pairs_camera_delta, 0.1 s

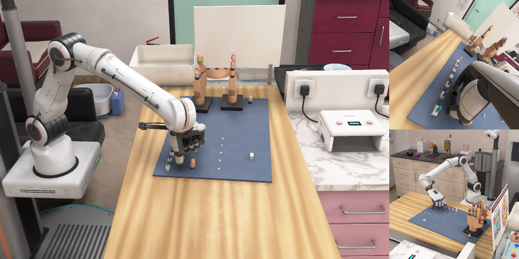R -44 100 1456, 2 84 54, 11 -54 84, 8, tips 24 44 155, 25 85 157, 9 62 105, -14 57 94, -30 55 85. Base. Camera 823, -2 -86 -50

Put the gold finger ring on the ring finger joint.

position x=+0 y=+2 z=+0 rotation rx=-0.1 ry=+0.0 rz=+0.0 grip=-8 thumb thumb_x=+2 thumb_y=+11 thumb_z=-5 index index_x=+2 index_y=-12 index_z=-6 middle middle_x=+0 middle_y=-1 middle_z=-5 ring ring_x=+0 ring_y=+0 ring_z=-4 little little_x=+1 little_y=+0 little_z=-4 | base forward=+0 left=+0 turn_left=+0.0
